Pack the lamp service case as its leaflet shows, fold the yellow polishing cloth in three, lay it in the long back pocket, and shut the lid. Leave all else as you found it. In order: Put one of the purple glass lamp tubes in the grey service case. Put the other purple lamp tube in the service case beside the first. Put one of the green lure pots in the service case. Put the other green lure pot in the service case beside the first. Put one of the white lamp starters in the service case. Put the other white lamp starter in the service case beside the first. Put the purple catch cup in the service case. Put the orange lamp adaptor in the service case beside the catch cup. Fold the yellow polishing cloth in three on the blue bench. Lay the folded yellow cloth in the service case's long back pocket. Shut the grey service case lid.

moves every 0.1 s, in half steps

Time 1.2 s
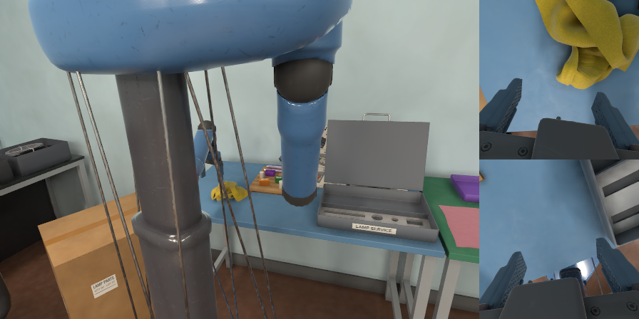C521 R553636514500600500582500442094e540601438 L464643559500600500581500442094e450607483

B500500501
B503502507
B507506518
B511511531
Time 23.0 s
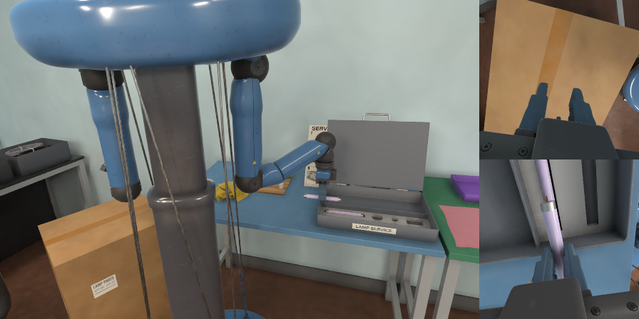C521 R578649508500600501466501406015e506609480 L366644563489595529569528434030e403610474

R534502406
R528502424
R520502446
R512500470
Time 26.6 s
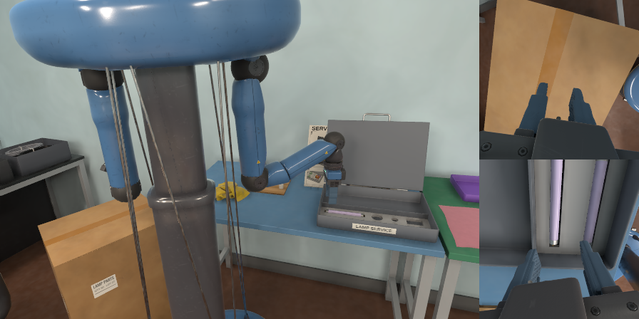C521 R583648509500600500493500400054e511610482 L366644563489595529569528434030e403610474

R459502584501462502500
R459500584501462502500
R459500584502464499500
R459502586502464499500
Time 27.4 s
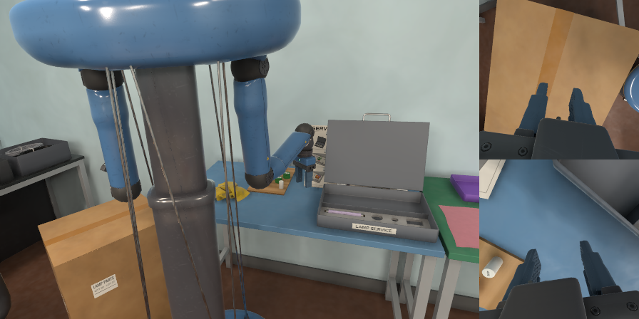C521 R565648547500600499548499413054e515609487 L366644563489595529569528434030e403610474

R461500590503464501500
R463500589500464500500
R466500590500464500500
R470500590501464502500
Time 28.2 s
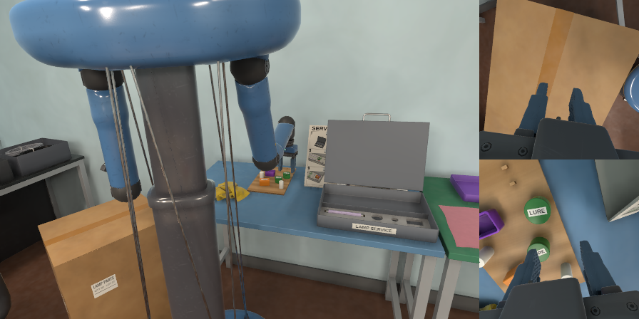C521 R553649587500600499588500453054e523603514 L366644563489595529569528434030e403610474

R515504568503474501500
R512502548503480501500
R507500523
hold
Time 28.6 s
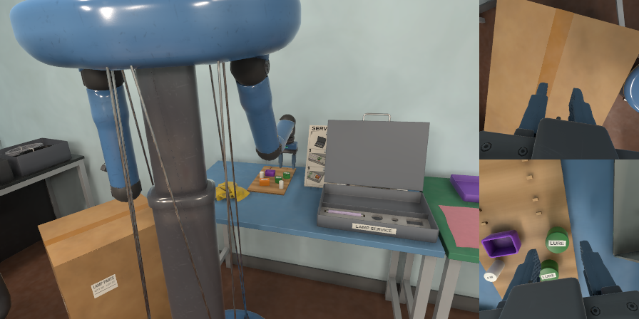C521 R556650598500600500594500466054e527598523 L366644563489595529569528434030e403610474

hold
hold
R500500500
R498512501
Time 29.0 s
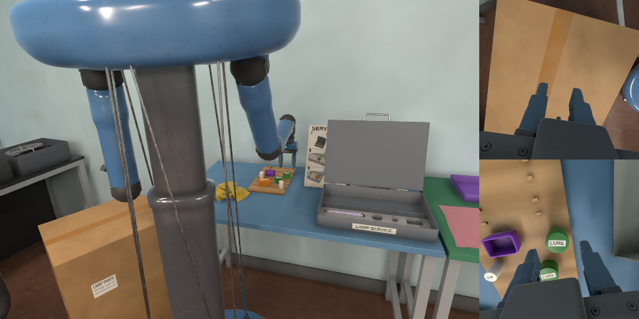C521 R556650598500600500594500466054e527598523 L366644563489595529569528434030e403610474

R496534502
R496548500
R497548499
R499534498
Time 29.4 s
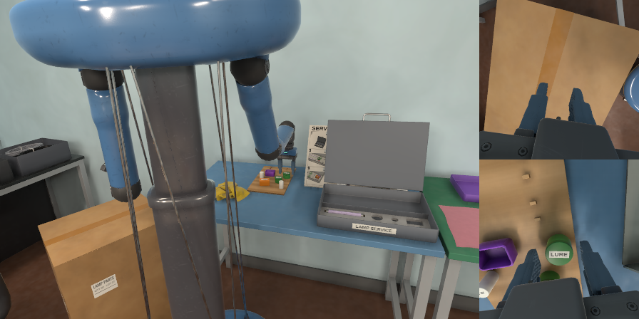C521 R555659598500600500594500466054e526598523 L366644563489595529569528434030e403610474

R500514500
hold
hold
R500498500500500500479
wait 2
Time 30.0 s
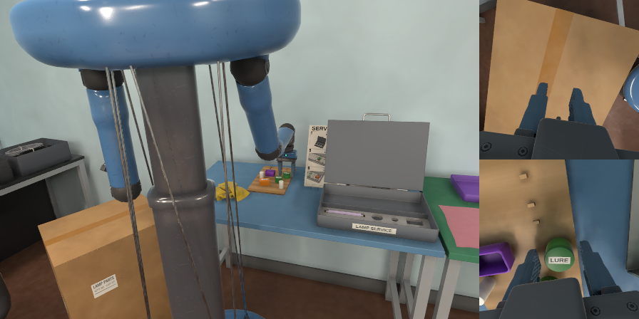C521 R555661598500600500594500466054e526598523 L366644563489595529569528434030e403610474

hold
hold
hold
R499500498500500500495
hold
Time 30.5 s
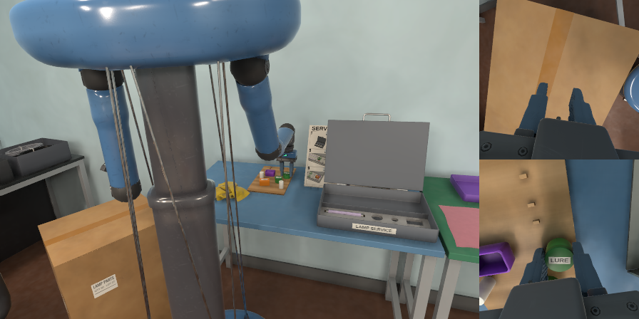C521 R555661598500600500594500466035e526598523 L366644563489595529569528434030e403610474

hold
hold
R500472500
R500442496
R495430476
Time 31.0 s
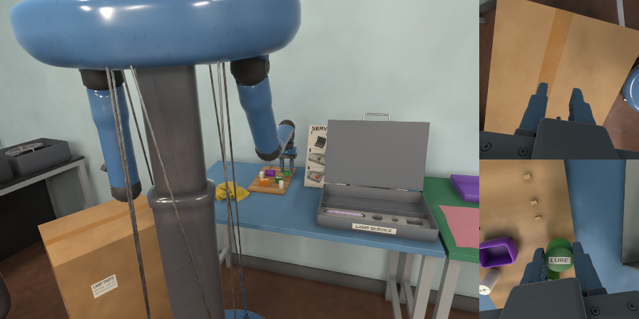C521 R555655598500600501594500466035e526598523 L366644563489595529569528434030e403610474

R490436452
R490460425
R493486403
R505500395
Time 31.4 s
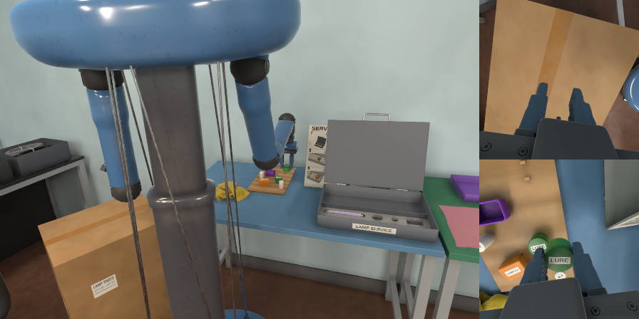C521 R553645582500600501594500466035e523604510 L366644563489595529569528434030e403610474

R521502397
R534502399
R540502403
R546502407
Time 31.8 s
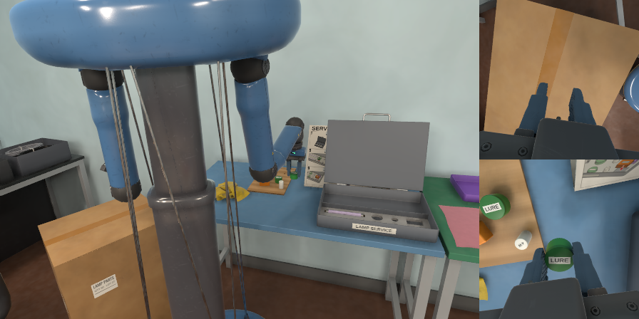C521 R559646560499600501594501466035e519608494 L366644563489595529569528434030e403610474

R554500410
R564500416
R571502421
R574502424
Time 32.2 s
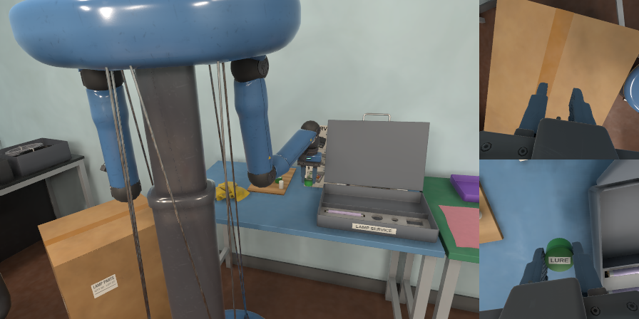C521 R573646541499600501594501466035e517609488 L366644563489595529569528434030e403610474

R578502427
R580502430
R580500430
R582500430
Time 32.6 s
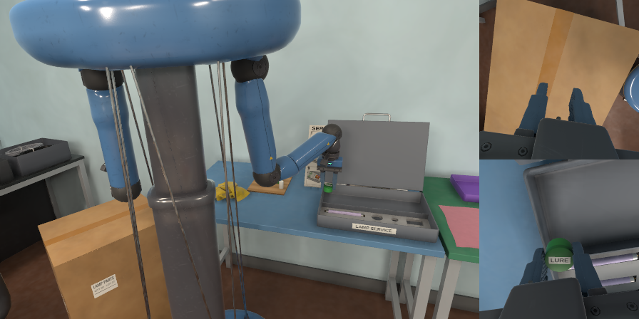C521 R590646526499600501594501466035e522609488 L366644563489595529569528434030e403610474

R582502430
R581502428
R581500428
R580500430
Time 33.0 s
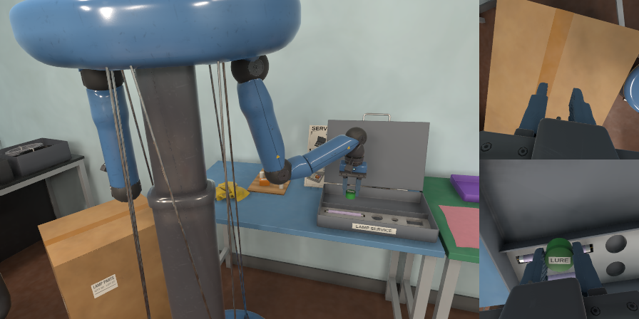C521 R607646510499600501594501466035e533607488 L366644563489595529569528434030e403610474

R580502430
R577508434
R565518442
R540532463
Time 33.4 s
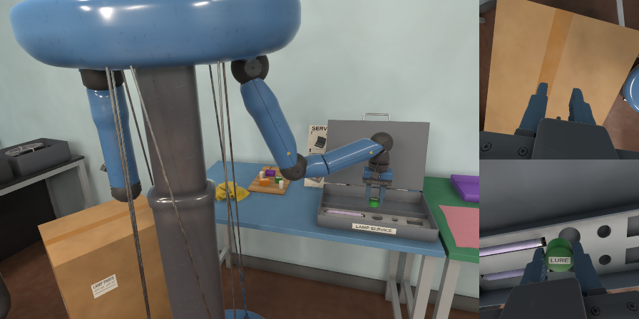C521 R623649496499600501594501466035e545603486 L366644563489595529569528434030e403610474

R514540487
R502526499
R499508503499498498500
hold
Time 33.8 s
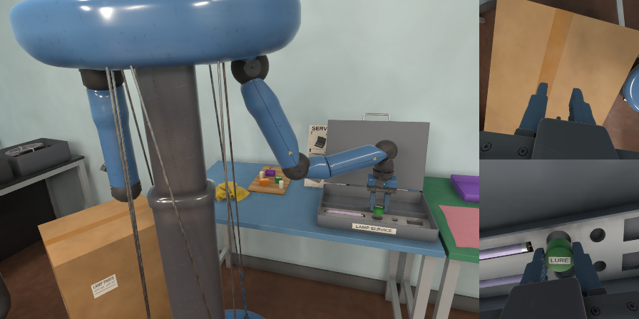C521 R625654494500600500594500467035e546602485 L366644563489595529569528434030e403610474

R500500500500500500500
R500502500
R500512500
R500522500
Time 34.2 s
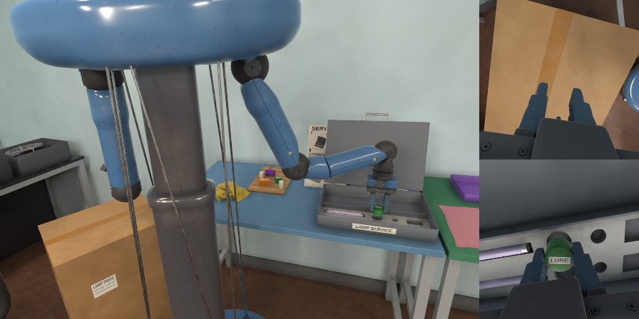C521 R625656494500600500594500467035e546602485 L366644563489595529569528434030e403610474

R500522500
R500518500
R500516500
R500516500
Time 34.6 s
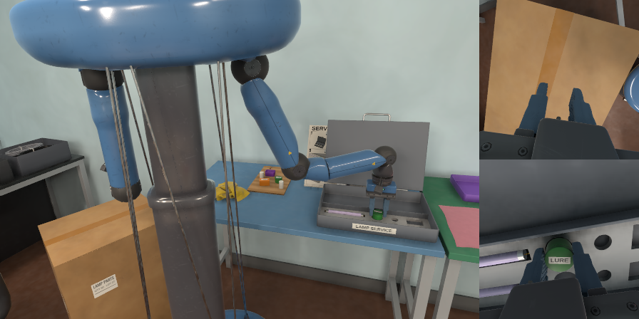C521 R625660494500600500594500467035e546602485 L366644563489595529569528434030e403610474

R500510500
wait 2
R500498500500500500510
R500498500500500500508
hold
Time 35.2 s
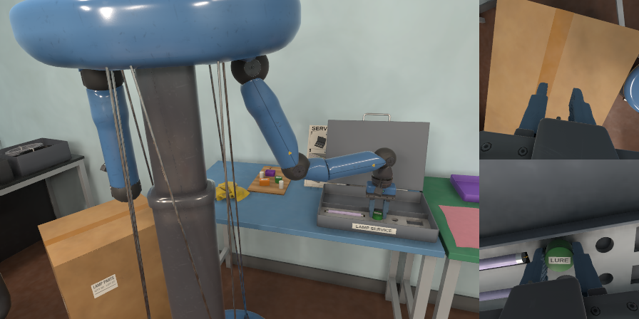C521 R625661494500600500594500467035e546602485 L366644563489595529569528434030e403610474

R500500500
hold
hold
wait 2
R500468500
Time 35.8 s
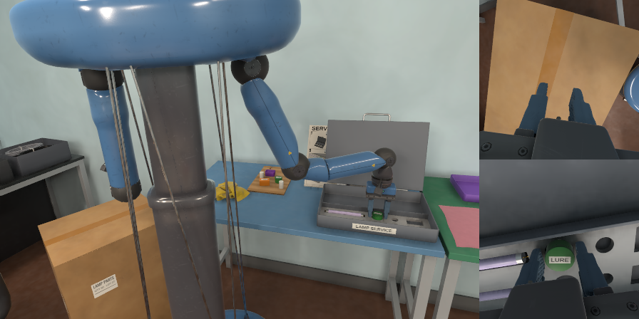C521 R625661494500600500594500467043e546602485 L366644563489595529569528434030e403610474

R497440504500500500511
R475438521
R449450542500502500500
R431472560500504500500
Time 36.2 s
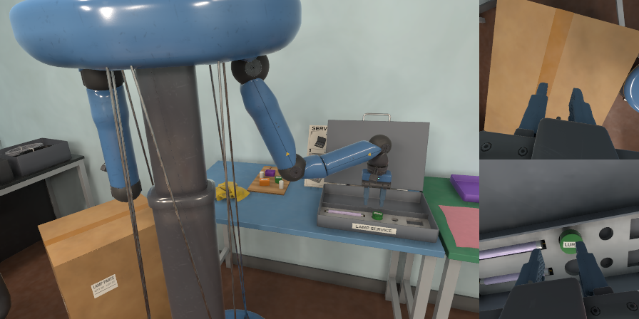C521 R620649499501600500594499466049e542604486 L366644562489595529569528434030e403610474

R421492571501504502500
R416502574501504502500
R418502573500506500500
R418502573
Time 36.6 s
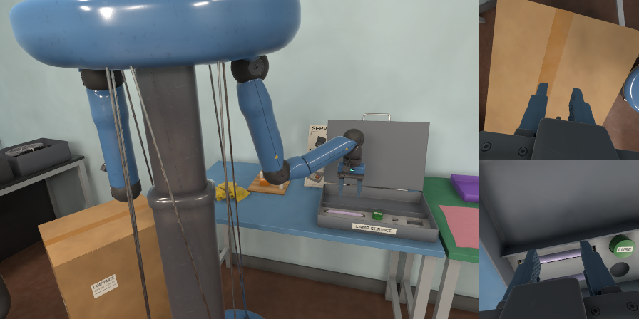C521 R602648515501600500593499462054e529608488 L366644563489595529569528434030e403610474

R418502573501504502500
R416502574501506502500
R416502574
R418502573501504502500
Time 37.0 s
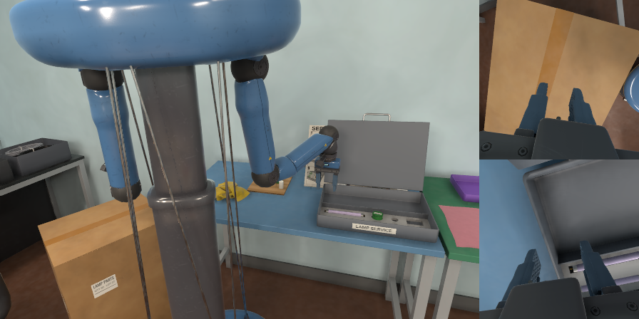C521 R584648531501600500591499460054e519609488 L366644563489595529569528434030e403610474

R418502573501506502500
R421502576
R423502579501504502500
R430502585501506502500
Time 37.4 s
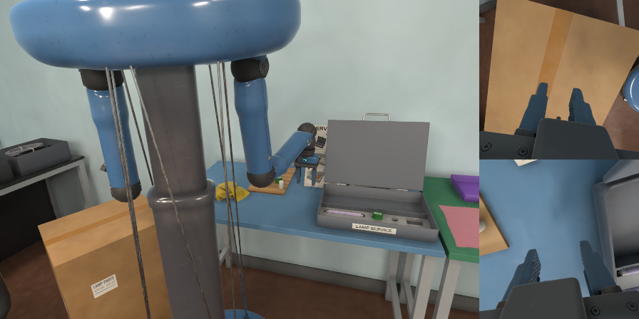C521 R566648548500600499590499456054e516609489 L366644563489595529569528434030e403610474

R434504589
R441504595503504501500
R445504598503506501500
R447504597
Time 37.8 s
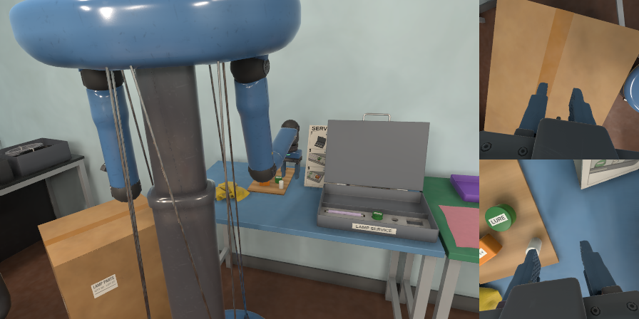C521 R553649568500600500588500453054e519608498 L366644563489595529569528434030e403610474

R450504591500504500500
R460504575
R472502553501502502500
R486500527
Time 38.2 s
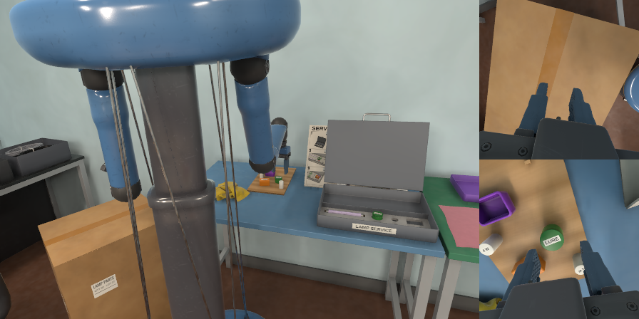C521 R544650584500600499587499451054e520605510 L366644563489595529569528434030e403610474

hold
hold
R500500500
R498504501
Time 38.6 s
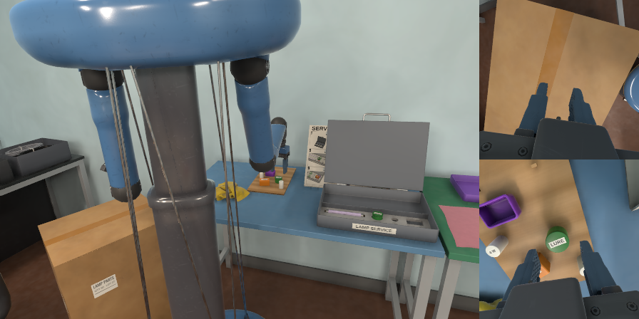C521 R543650585500600500587500451054e520604510 L366644563489595529569528434030e403610474

R498522501
R498542501
R498548501
R500542500
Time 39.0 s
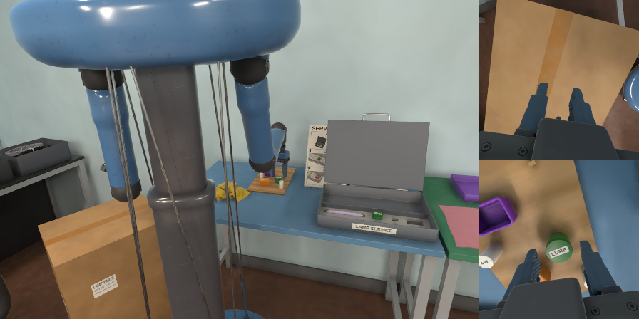C521 R543658586500600500587500451054e519605510 L366644563489595529569528434030e403610474

R500524500
hold
hold
R499500498500500500478
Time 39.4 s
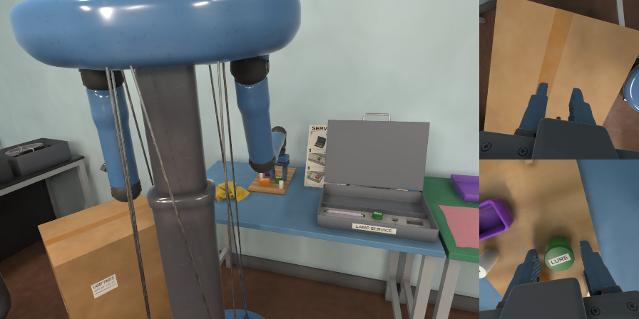C521 R543661586500600500587500451054e519605510 L366644563489595529569528434030e403610474

hold
hold
hold
hold
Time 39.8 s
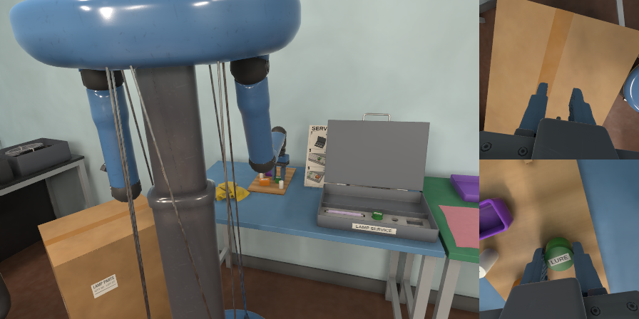C521 R543661586500600500587500451035e519605509 L366644563489595529569528434030e403610474

hold
hold
R500498500500500500496
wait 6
R500472500
R503444496
R512432479
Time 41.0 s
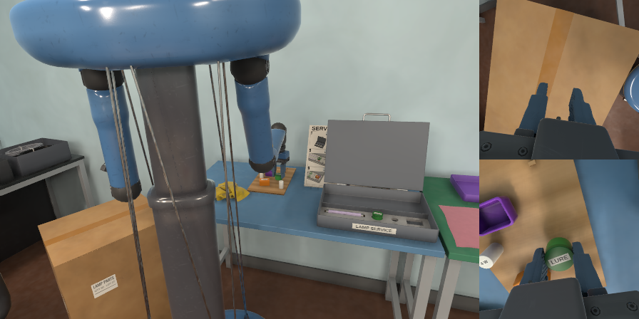C521 R543655585500600500587500451035e519605510 L366644563489595529569528434030e403610474

R524436457500498500500
R537460433
R546486416500496500500
R550500409
